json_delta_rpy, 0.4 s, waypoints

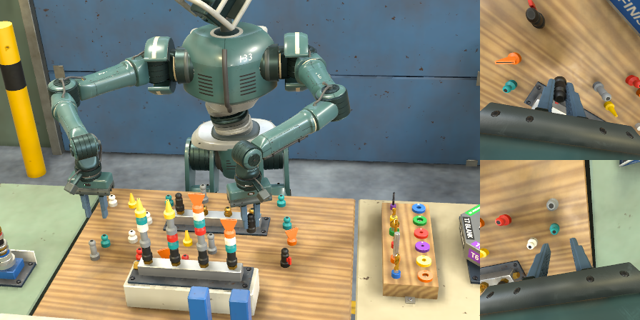R 522 -340 107, -1 -1 -100, -10 -100 1, 36. L 546 84 87, 1 0 -100, 28 -96 0, 20. Base. Camera 2057 207 1179, -86 -8 -51, -6 100 -6

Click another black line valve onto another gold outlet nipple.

{"right": {"position": {"x": 0.0, "y": -0.1, "z": 0.0}}, "left": {"position": {"x": -74.9, "y": -2.0, "z": 23.5}, "rotation": {"roll": -0.4, "pitch": 0.5, "yaw": -17.2}, "grip": 0.16}, "base": {"forward": 0.0, "left": 0.1, "turn_left": 0.0}}
